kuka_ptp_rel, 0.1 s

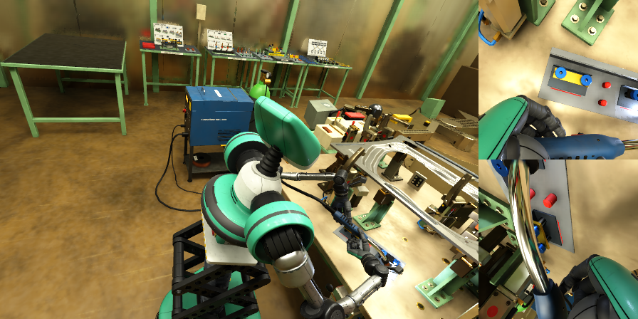R joints 43 28 -36 75 113 -59 96, 589 -19 817, 14 91 39, 9 38 -92, 22, tips 14 22 124, 14 74 125, 6 45 63, -10 42 56, -22 42 51. L joints 53 23 -37 101 46 -96 124, 564 27 838, 9 -79 -60, -33 -59 74, 27, tips 16 -27 124, 21 -69 125, 3 -69 126, -12 -67 122, -28 -66 109. Torso joints 174. Base. Camera -218 -621 1631, 25 80 -55, 97 -20 15

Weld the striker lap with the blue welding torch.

R: PTP_REL {A1 0.00, A2 -0.07, A3 -0.05, A4 0.06, A5 -0.08, A6 0.10, A7 0.08}
R: GRIP(7.0)
L: PTP_REL {A1 -0.11, A2 0.14, A3 0.08, A4 0.08, A5 0.05, A6 0.04, A7 -0.08}
L: GRIP(12.0)
